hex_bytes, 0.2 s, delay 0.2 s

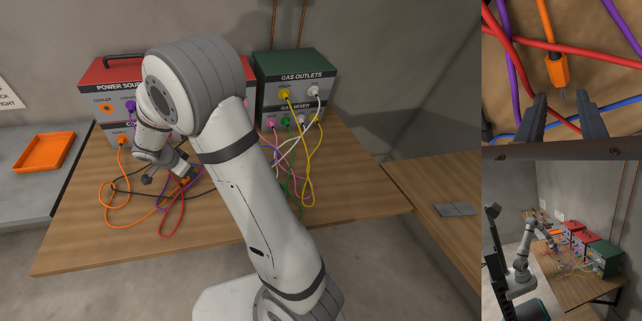R -178 593 502, 29 89 35, -76 -1 65, 31. Base. Head -15 47. Camera 624, 0 73 69, 100 0 0

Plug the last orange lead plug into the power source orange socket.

89680A7E081D7DD812B7E800800800800800
